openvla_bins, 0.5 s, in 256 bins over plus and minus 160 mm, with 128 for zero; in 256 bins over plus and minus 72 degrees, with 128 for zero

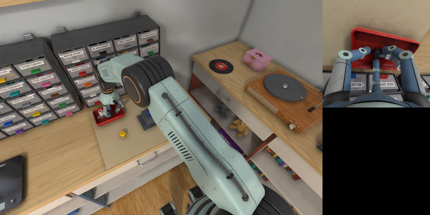R -265 18 828, -11 66 74, -97 9 -22, 32, tips 0 -24 147, 21 12 147, -21 12 147. Base. Head -28 52. Camera 693, 0 -62 -78

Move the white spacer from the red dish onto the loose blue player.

124 104 92 129 129 127 65 128 126 128 130 129 128 126 129 128 128 128 128 128 128
